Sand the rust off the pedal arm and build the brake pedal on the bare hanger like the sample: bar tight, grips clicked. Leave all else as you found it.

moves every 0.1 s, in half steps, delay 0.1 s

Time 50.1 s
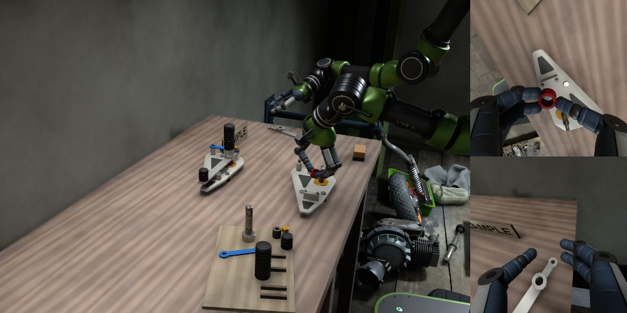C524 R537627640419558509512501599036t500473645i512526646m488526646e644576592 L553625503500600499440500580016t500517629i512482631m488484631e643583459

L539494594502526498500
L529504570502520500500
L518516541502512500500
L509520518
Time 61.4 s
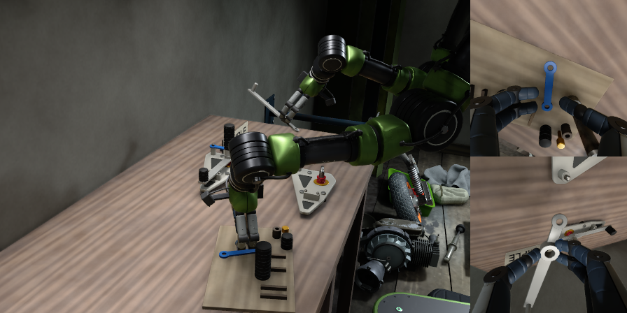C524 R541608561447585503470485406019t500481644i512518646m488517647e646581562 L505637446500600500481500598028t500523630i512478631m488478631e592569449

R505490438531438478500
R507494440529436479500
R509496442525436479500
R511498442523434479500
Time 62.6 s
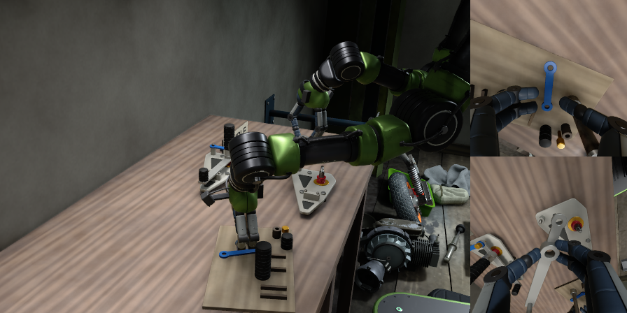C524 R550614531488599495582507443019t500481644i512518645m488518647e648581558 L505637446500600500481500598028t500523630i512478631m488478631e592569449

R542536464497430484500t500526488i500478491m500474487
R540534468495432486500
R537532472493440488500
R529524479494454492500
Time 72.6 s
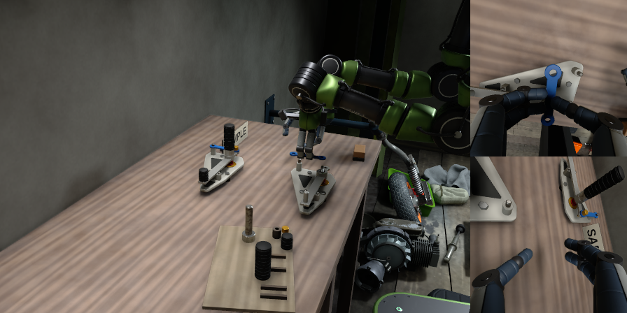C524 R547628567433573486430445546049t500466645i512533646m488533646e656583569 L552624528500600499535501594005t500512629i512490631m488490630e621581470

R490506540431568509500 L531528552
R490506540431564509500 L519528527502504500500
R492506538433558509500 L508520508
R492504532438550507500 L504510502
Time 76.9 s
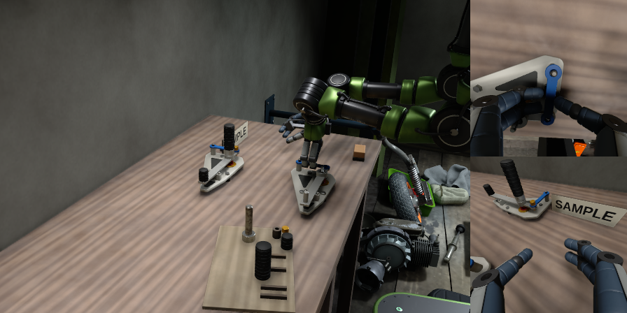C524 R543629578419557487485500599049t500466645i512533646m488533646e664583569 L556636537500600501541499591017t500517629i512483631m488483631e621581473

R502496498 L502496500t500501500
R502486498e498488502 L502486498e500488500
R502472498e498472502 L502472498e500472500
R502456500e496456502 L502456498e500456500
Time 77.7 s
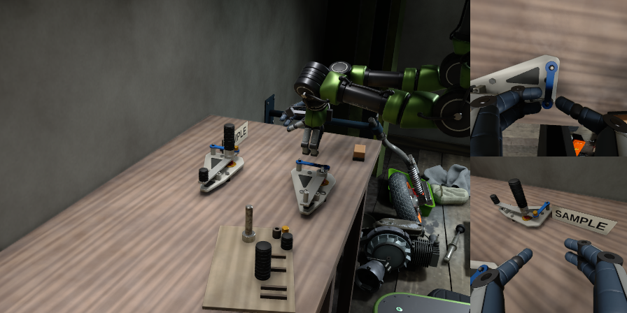C524 R543617579419557487485500599049t500466645i512533646m488533646e664572569 L556623537500600501541499591018t500518629i512483631m488483631e621570473

R502448498e498448502 L500448498e500448500
R502448498e498448502 L502448498e500448500
R502448498e498448502 L502448498e500448500
R502446498e498448502 L502446500e500448500
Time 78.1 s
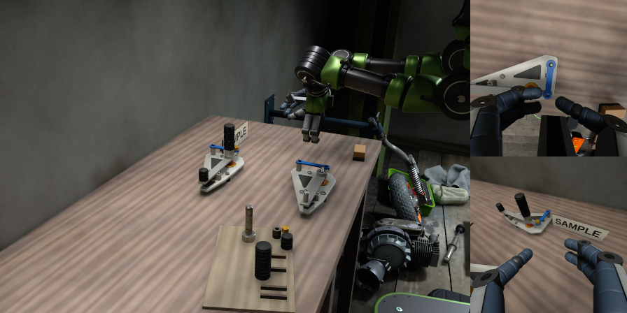C524 R543608578419557487485500599049t500466645i512533646m488533646e664563569 L556614537500600501541499591018t500518629i512483631m488483631e621561473

R502448500e498448502 L502448500e500448500
R502448500e498448502 L502448500e500448500
R502450500e498448502 L502450498e500448500
R502454498e496448502 L502456498e500448500
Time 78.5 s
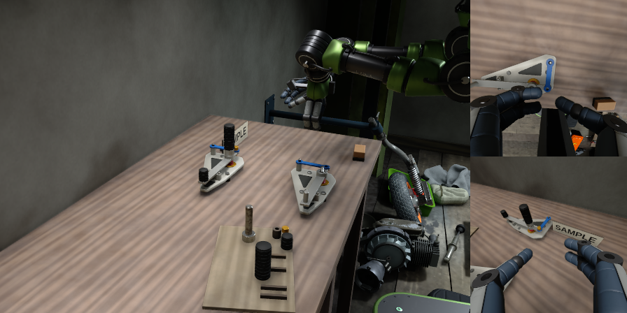C524 R543599579419557487485500599049t500466645i512533646m488533646e664554569 L556604537500600501541499591018t500518629i512483631m488483631e621551473

R502466498e496456502 L502468498e500456500
hold
hold
hold
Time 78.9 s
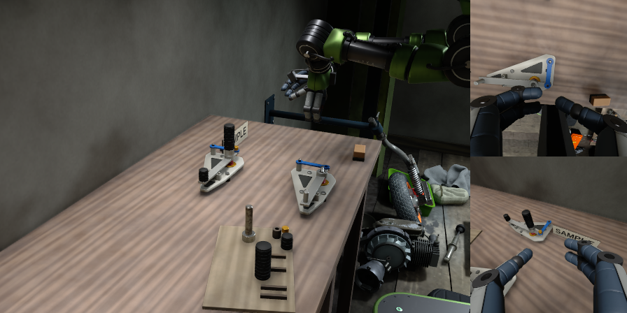C524 R543595578419557487485500599049t500466645i512533646m488533646e664548569 L556601537500600501541499591018t500518629i512483631m488483631e621546473

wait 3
Lt500503503i500497502m500497502
Lt500517513i500485512m500484512
Lt500538518i500464517m500463517
Lt500549513i500453513m500453513
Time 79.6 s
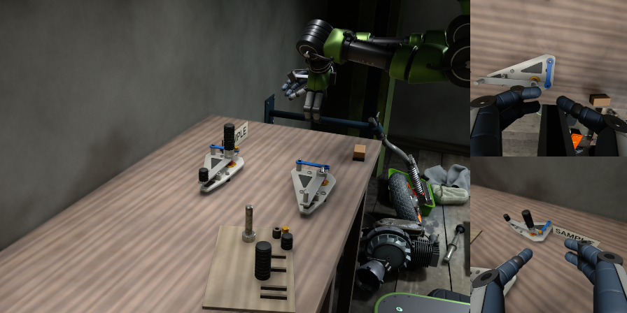C524 R543595578419557487485500599049t500466645i512533646m488533646e664548569 L556601537500600501541499591026t500522634i512479635m488479635e621546473

Li500459504m500459504
hold
Lt500510498i500489498m500489498
hold
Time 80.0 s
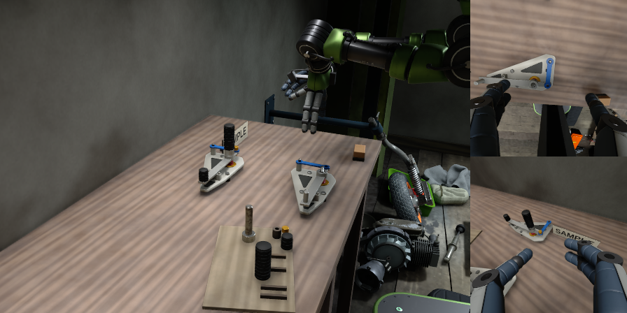C524 R543595578419557487485500599049t500466645i512533646m488533646e664548569 L556601537500600501541499591125t500571647i512429647m488428647e621546473

Lt500502499i500500499m500499500
L500498494502506504500t500491500i500510500m500509500
L497500488504516506500t500488500i500512500m500512500
L495504474503532514500t500490499i500511500m500510499
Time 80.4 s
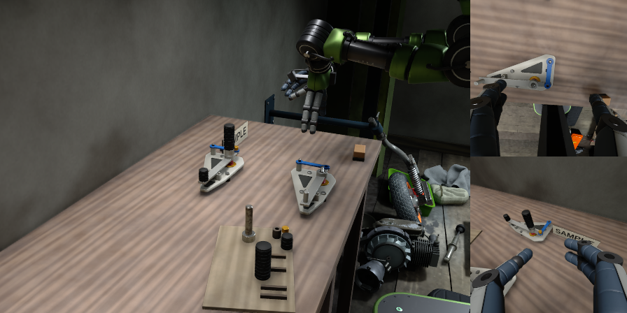C524 R543595579419557487485500599049t500466645i512533646m488533646e664548569 L556601537499600502543499590120t500569646i512432647m488431648e622546472

L492508462505548520500t500491499i500511500m500509499
L489512447503564528500t500490500i500511500m500510500
L485514441500576532500t500488500i500511500m500512500
L483516437496582536500t500488500i500511500m500512500
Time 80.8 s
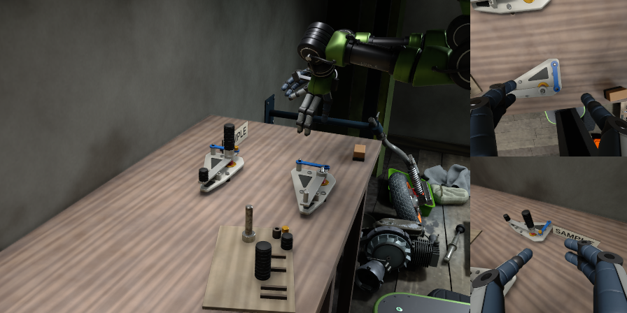C524 R543595578419557487485500599049t500466645i512533646m488533646e664548569 L554602531489599505564503576098t500559646i512445647m488442647e623547470

L483516435492584536500t500489500i500511500m500511500
L481516435486586535500t500489500i500511500m500512500
L481516435482586533500t500489500i500511500m500512500
L481516435477586529500t500488500i500512500m500512500
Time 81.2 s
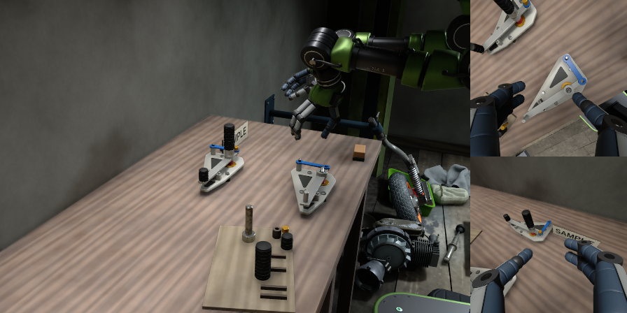C524 R543594578419557487485500599049t500466645i512533646m488533646e664548569 L550605518470595513593525528067t500543646i512459647m488458647e628547467

L481516433475584527500t500488500i500512500m500512500
L479516433471584525500t500488500i500512500m500512500
L479518433469584524500t500487500i500513500m500512500
L479516433465584522500t500491500i500508500
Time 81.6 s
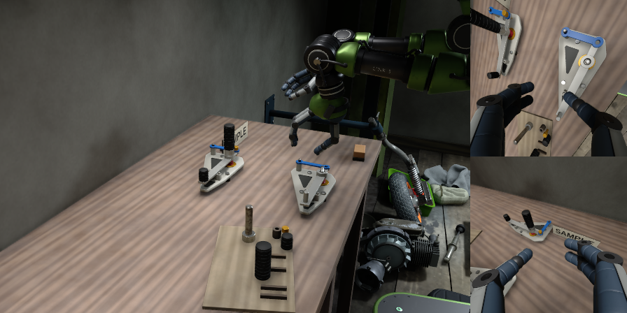C524 R543594578419557487485500599049t500466645i512533646m488533646e664548569 L546609506462591516588541474039t500529646i512473647m488472647e630548465

L479516433463582520500t500490497i500508498m500507498
L479516433461582516500t500496500i500504500m500504500
L479516433461584514500t500493498i500506499m500505499
L477516433461584510500t500486495i500511497m500511497
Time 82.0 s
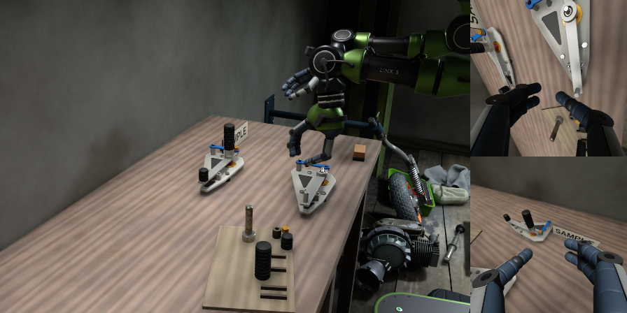C524 R543594578419557487485500599049t500466645i512533646m488533646e664548569 L541612494460590517557538427021t500519645i512481646m488480646e633548463

L477516433460584506500t500498500i500502500m500502500
L477516433460584502500t500505502i500497501m500499501
L477516435462584498500
L475514437464584494500
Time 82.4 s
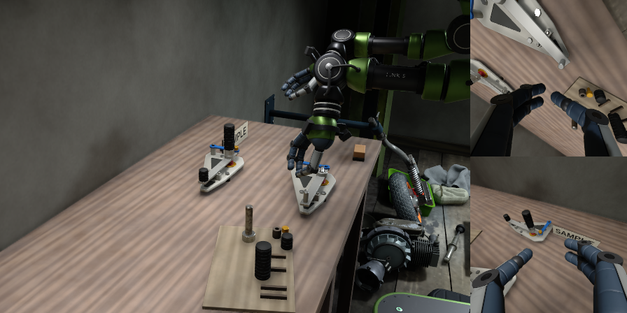C524 R543594578419557487485500599049t500466645i512533646m488533646e664548569 L538614484465593515516522404012t500514644i512485646m488484646e635548462

L475514437465584488500
L475514439467584484500
L477514439469584480500
L479516441473582477500m500499500
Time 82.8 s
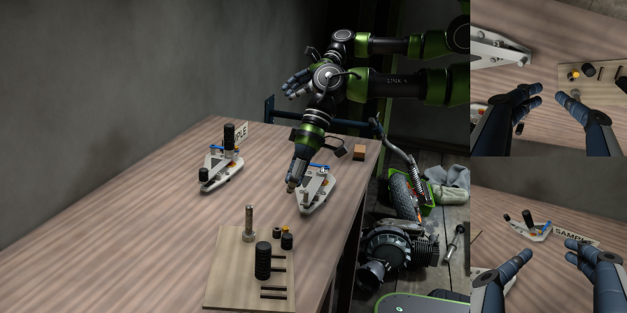C524 R543594578419557487485500599049t500466645i512533646m488533646e664548569 L533617472478597510466502406019t500519645i512482647m488483646e634548462

L481516443477578477500
L482526451483566479500
L488540461489550483500
L493548476495532490500
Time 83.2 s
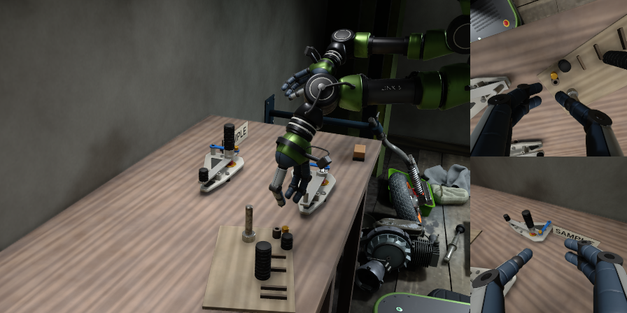C524 R543594578419557487485500599049t500466645i512533646m488533646e664548569 L530621462495600502426498433020t500519645i512482647m488482646e629548462

L499544488
L502530496
L502514500500502500500
hold
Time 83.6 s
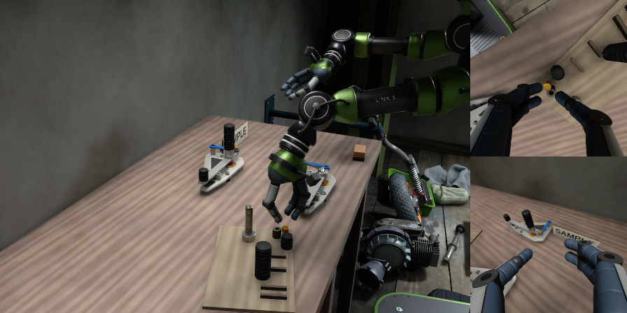C524 R543594578419557487485500599049t500466645i512533646m488533646e664548569 L529629459500600500417500444020t500519645i512482647m488482646e625547462

hold
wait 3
L502510498
L504520498
L504528498
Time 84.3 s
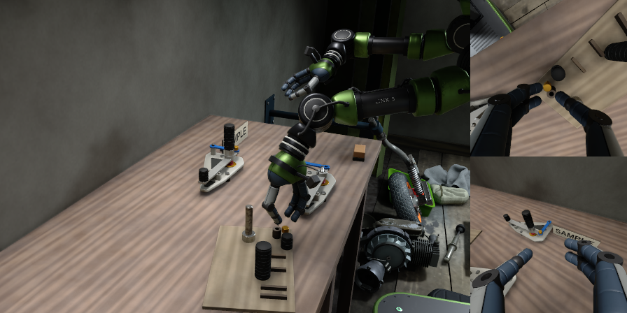C524 R543594578419557487485500599049t500466645i512533646m488533646e664548569 L529630459500600500417500445020t500519645i512482647m488482646e625547462

L502528500
L502526500
L502520500
hold
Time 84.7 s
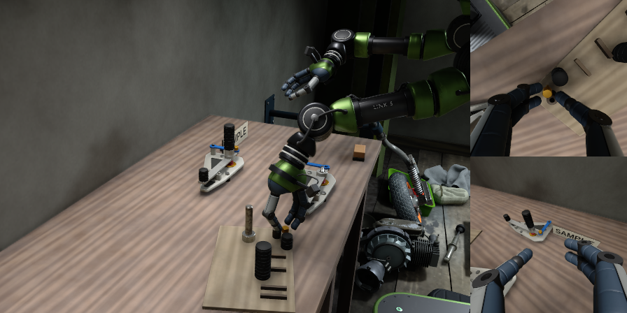C524 R543594578419557487485500599049t500466645i512533646m488533646e664548569 L529635459501600500417500444020t500519645i512482647m488482646e623547462

hold
hold
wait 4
Lt500495500i500505500m500505500
hold
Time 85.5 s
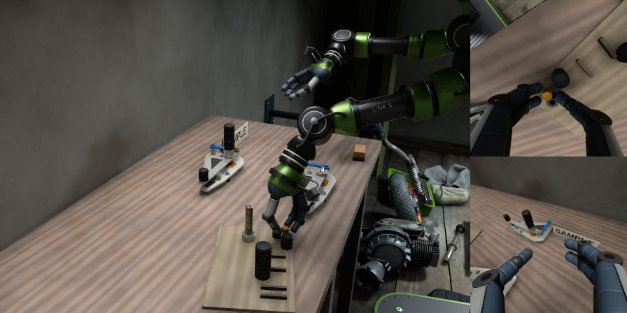C524 R543594578419557487485500599049t500466645i512533646m488533646e664548569 L529637459500600500417500444018t500518645i512483647m488483646e623547462

Lt500495500i500505500
Lt500495500i500505500m500505500
Lt500495500i500505500m500505500
Lt500501500i500501500
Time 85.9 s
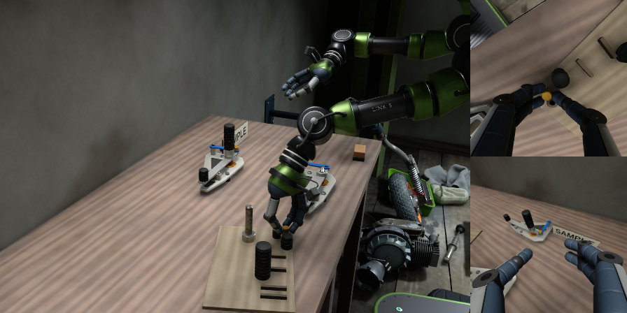C524 R543594578419557487485500599049t500466645i512533646m488533646e664548569 L529637459500600500417500444008t500513646i512488647m488488647e623547462

Lt500498499i500502499m500501499
Lt500494497i500504498m500503498
Lt500491496i500506497m500504498
Lt500493497i500505498
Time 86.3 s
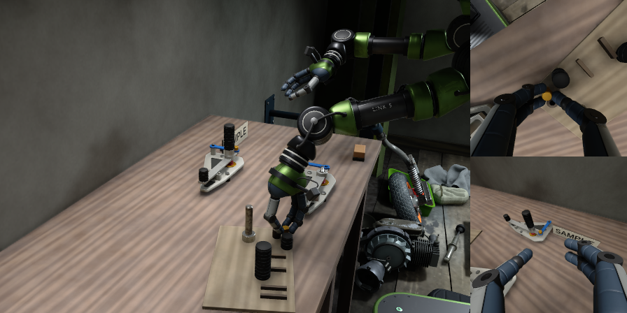C524 R543594578419557487485500599049t500466645i512533646m488533646e664548569 L529637459500600500417500444006t500512645i512488647m488489646e623547462

L502492500t500494498m500504499
L502478500
L502454500
L502428500
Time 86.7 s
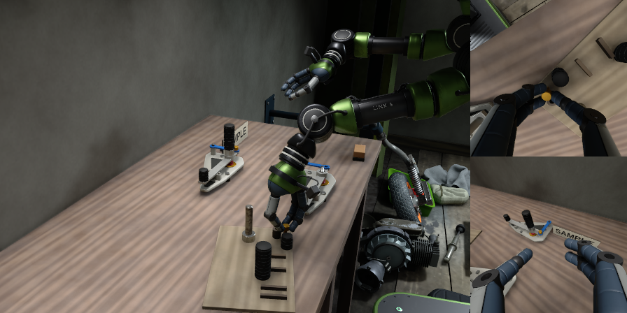C524 R543594578419557487485500599049t500466645i512533646m488533646e664548569 L529635459500600500417500444006t500512645i512488647m488489646e623547462

L504408504m500505498
L509402514i500506498
L518414535t500493498
L531440560t500492497i500507498m500506498
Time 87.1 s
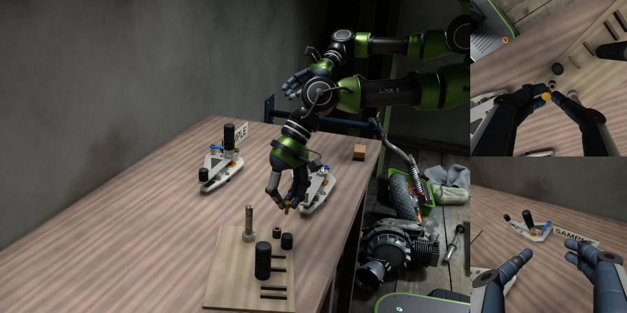C524 R543594578419557487485500599049t500466645i512533646m488533646e664548569 L529619460500600500417500444006t500512645i512488647m488489646e628548462

L542466582500498500500
L549486599i500507497
L553498609
L556504611502498498500
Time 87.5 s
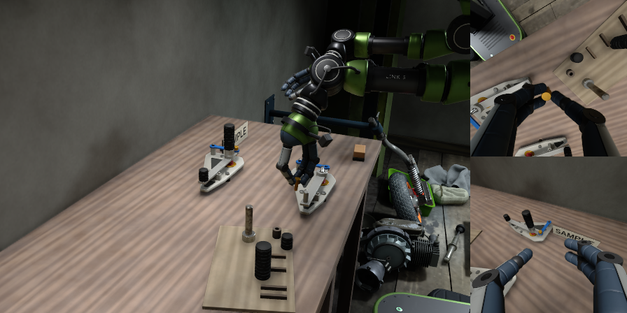C524 R543594578419557487485500599049t500466645i512533646m488533646e664548569 L538613478500600499417500444005t500511645i512489647m488489646e635548462

L556506611
L554504611
L554504611
L554504611502498498500
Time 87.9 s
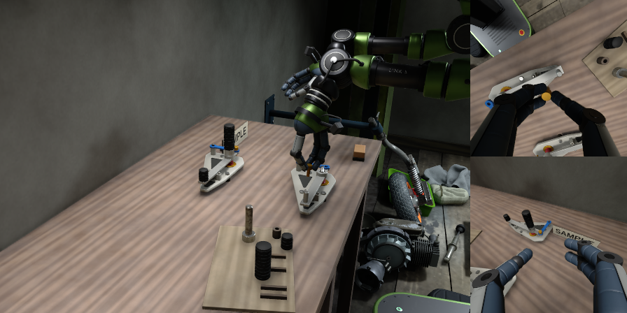C524 R543594578419557487485500599049t500466645i512533646m488533646e664548569 L548614498500600500418500443005t500511645i512489646m488489646e635548463

L556504611
L554504611
L555506609
L553506607502498498500
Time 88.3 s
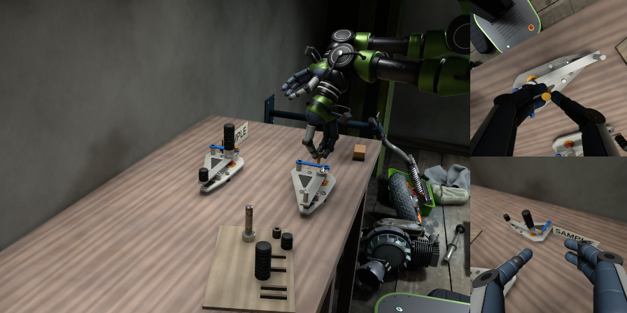C524 R543594578419557487485500599049t500466645i512533646m488533646e664548569 L557615518501600500418501442005t500511645i512489646m488489646e633548468

L547518593
L536532572
L524544545
L513544523
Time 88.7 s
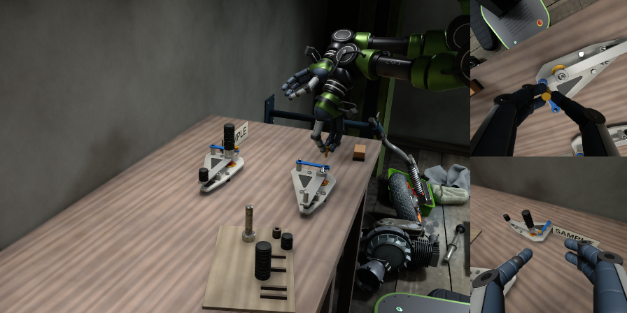C524 R543594579419557487485500599049t500466645i512533646m488533646e664548569 L564620532501600500419501442005t500511645i512489646m488489646e629547475

L506532508
hold
hold
hold
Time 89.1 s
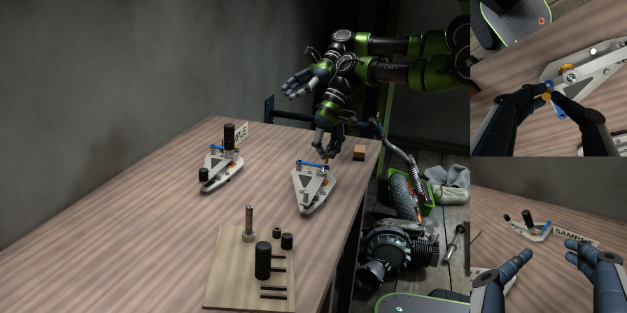C524 R543594578419557487485500599049t500466645i512533646m488533646e664548569 L565625533502600501419502442005t500511645i512489646m488489646e628546476

hold
L502500498
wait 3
L500500496502500496500
L500504496502500494500
L498508496502500494500
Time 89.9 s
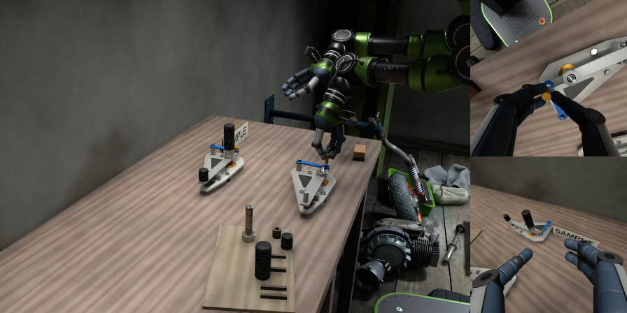C524 R543594579419557487485500599049t500466645i512533646m488533646e664548569 L565625533503600501419503442005t500511645i512489646m488489646e628547476

L500510496
L500510498
L502508500
L502506502
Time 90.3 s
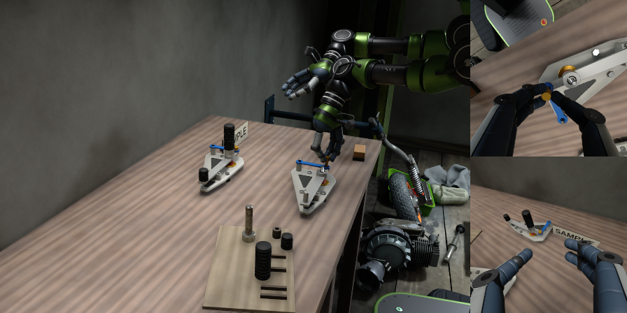C524 R543594579419557487485500599049t500466645i512533646m488533646e664548569 L565627533505600502419505442005t500511645i512489646m488489646e627546476

L502508502
L502512502
L502514500
L502512498
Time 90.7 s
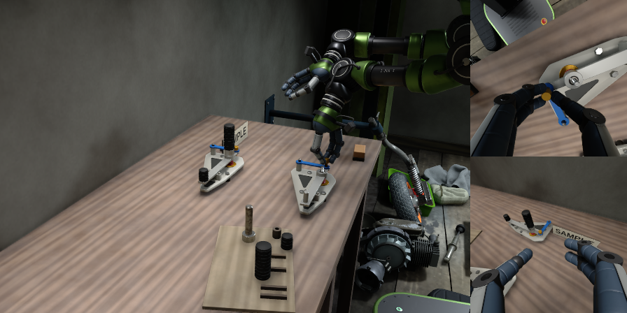C524 R543594579419557487485500599049t500466645i512533646m488533646e664548569 L565629533505600502419505442005t500511645i512489646m488489646e627546477

L502510498
hold
hold
hold
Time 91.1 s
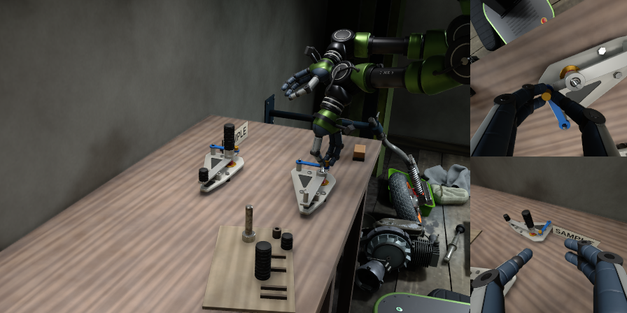C524 R543594579419557487485500599049t500466645i512533646m488533646e664548569 L565631533505600502419505442005t500511645i512489646m488489646e627546478

hold
hold
Lt500493497m500507497
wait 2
Lt500496499i500503499m500503499
L500496498t500499500i500500501m500500501
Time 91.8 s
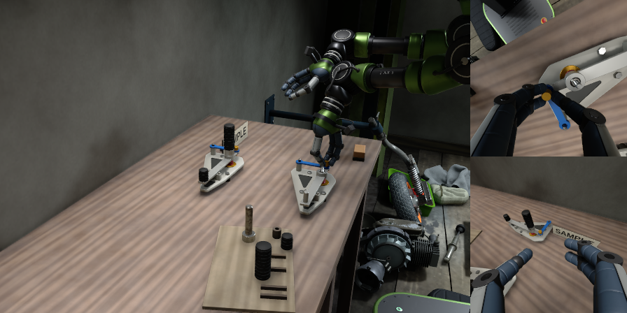C524 R543594579419557487485500599049t500466645i512533646m488533646e664548569 L565631533505600502419505442006t500512645i512489646m488489646e627546478

L498484496t500501500i500498500m500498500
L495470490t500503500i500497500m500497500
L481466471500504500500t500504499i500496499m500496499
L465470448500508500500t500508500i500492500m500492500
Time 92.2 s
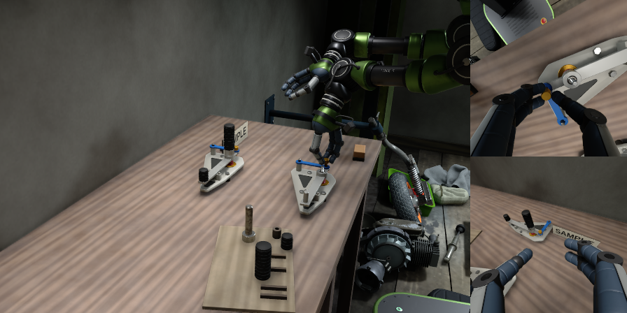C524 R543594579419557487485500599049t500466645i512533646m488533646e664548569 L563627532505600502419505442012t500514645i512485647m488486646e627546476

L446476423500512502500t500512500i500488500m500488500
L433482404500514502500
L425486394500514504500t500507500i500494500
L421488390500514504500
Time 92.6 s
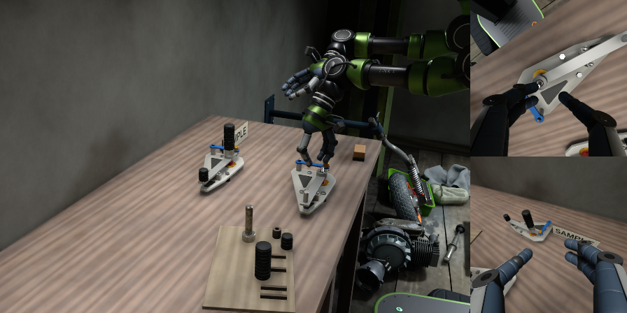C524 R543594578419557487485500599049t500466645i512533646m488533646e664548569 L552623517505600502414505449034t500526645i512475647m488475647e629547470

L421488390498516504500
L421486392498516504500
L423488392498516504500
L421488392500516504500
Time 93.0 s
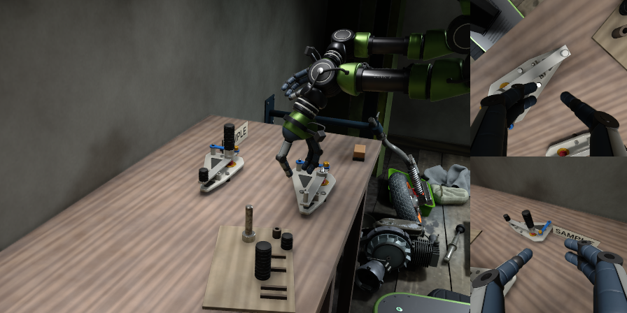C524 R543594578419557487485500599049t500466645i512533646m488533646e664548569 L538621497503600501410504457036t500527645i512474647m488474647e628547467

L421488392498516504500
L421486392498516504500
L423486392498516504500
L423486394498514504500
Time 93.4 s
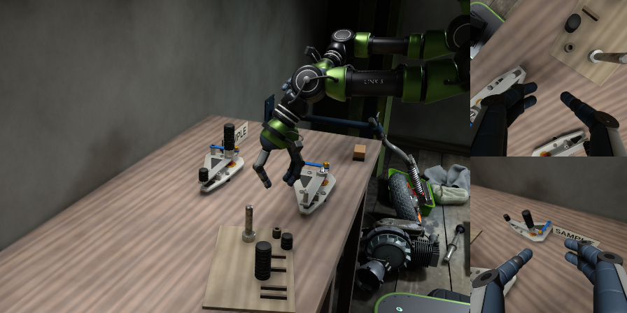C524 R543594578419557487485500599049t500466645i512533646m488533646e664548569 L525620481502600501406502466036t500527645i512474647m488474647e623547465

L427486400498514504500
L435488409498514504500
L450490427
L466492450500508502500
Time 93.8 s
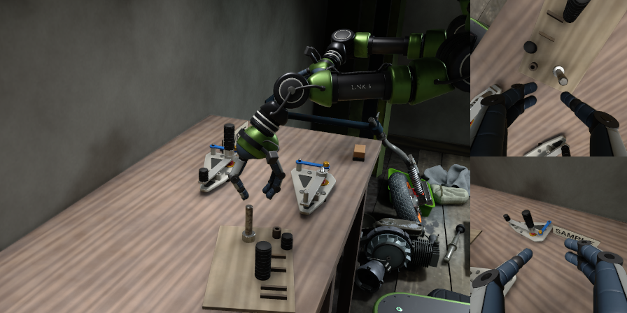C524 R543594578419557487485500599049t500466645i512533646m488533646e664548569 L510618462500600500403500474036t500527645i512474647m488474647e612544462

L483494473
hold
L500498498
hold
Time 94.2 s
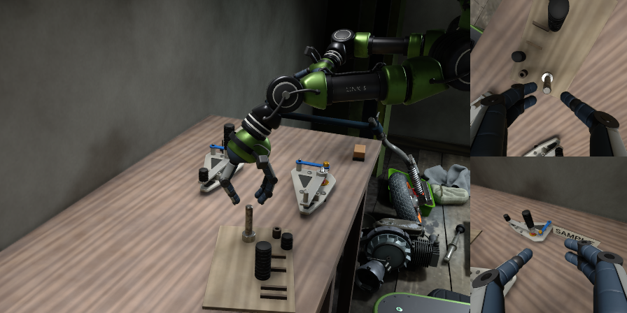C524 R543594578419557487485500599049t500466645i512533646m488533646e664548569 L508617458500600500403500476036t500527645i512474647m488474647e610544461

hold
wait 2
L504510500
L504526500
L504548500
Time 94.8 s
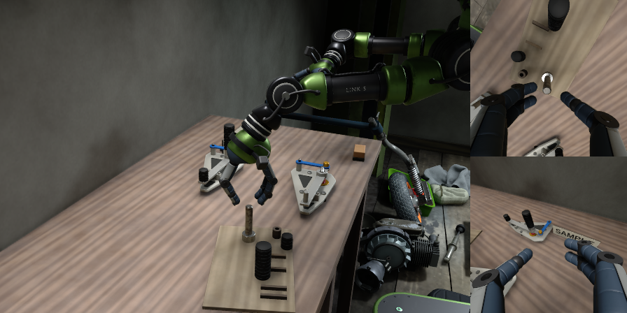C524 R543594578419557487485500599049t500466645i512533646m488533646e664548569 L508618458500600500403500476036t500527645i512474647m488474647e610544461

L502566500
L502578500
L502580500
L504566500
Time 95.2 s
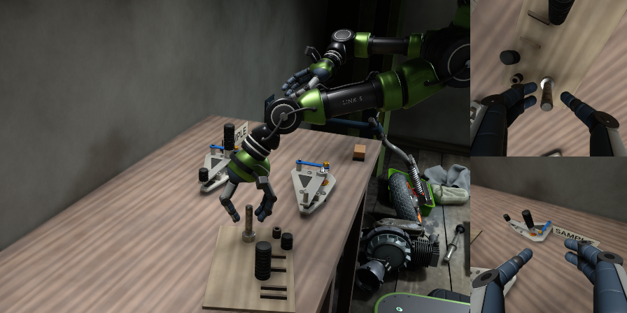C524 R543594578419557487485500599049t500466645i512533646m488533646e664548569 L508632458500600500403500476036t500527645i512474647m488474647e605542461

L502548500
L502532500
L502522500
hold
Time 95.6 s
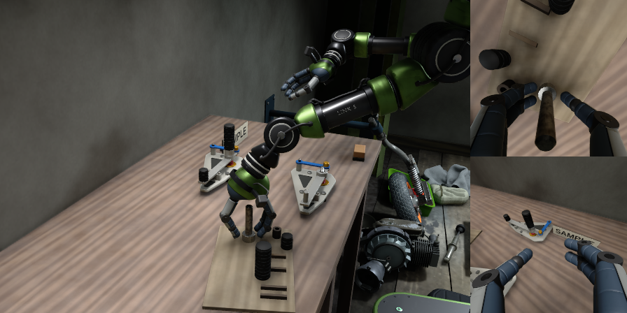C524 R543594578419557487485500599049t500466645i512533646m488533646e664548569 L508639458500600500403500476036t500527645i512474647m488474647e601540461

hold
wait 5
Lt500495500i500506500m500505500
hold
Lm500505500
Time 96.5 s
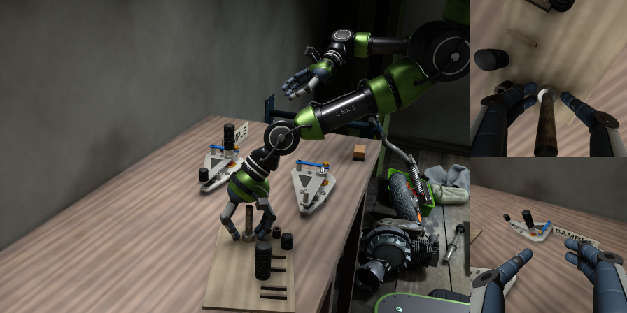C524 R543594578419557487485500599049t500466645i512533646m488533646e664548569 L508640458500600500403500476034t500526645i512475647m488475647e599539461

Lt500495500i500506500m500505500
Lt500495500i500506500m500505500
Li500506500m500505500
Lt500497499i500503499m500502499
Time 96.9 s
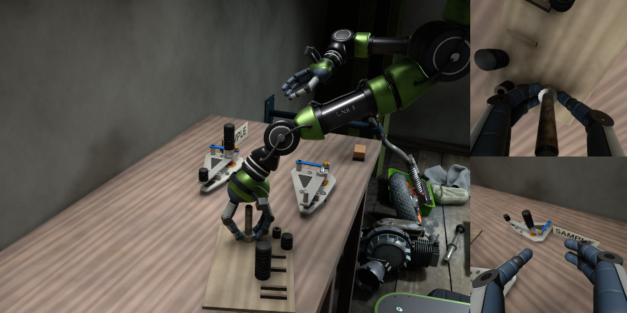C524 R543594578419557487485500599049t500466645i512533646m488533646e664548569 L508640458500600500403500476022t500521646i512482647m488481647e599539461

Lt500491497i500507497m500506498
Lt500485494i500511495m500510496
Lt500484493i500512495m500512496
L502490500t500484494i500513496m500513496
L504474500i500513495
L508452506500496500500
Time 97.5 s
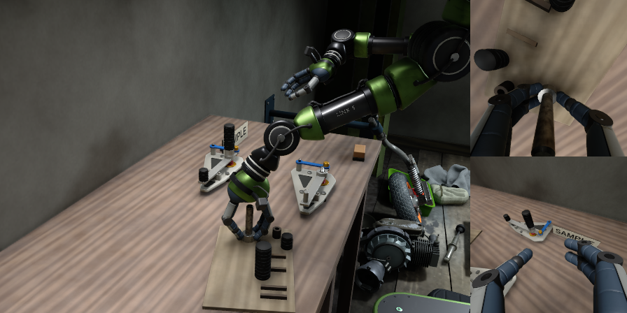C524 R543594578419557487485500599049t500466645i512533646m488533646e664548569 L508640458500600500403500476020t500519645i512482647m488482647e601540461

L517432519500492500500i500514495
L536428542500484500500
L557440567500474500500
L572460588500464500500
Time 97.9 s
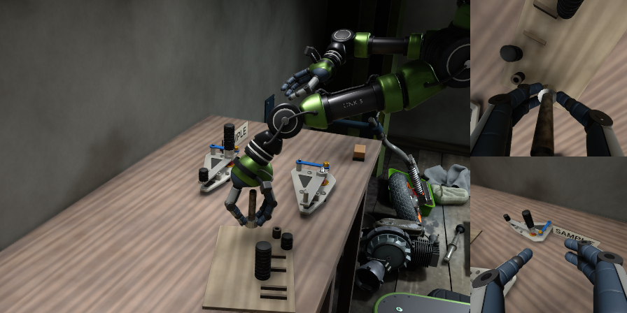C524 R543594578419557487485500599049t500466645i512533646m488533646e664548569 L511630461500600500404500472019t500519645i512482647m488482647e609543462

L579474598500460500500
L583482602500458500500
L583486602500458500500
L585488602500458500500
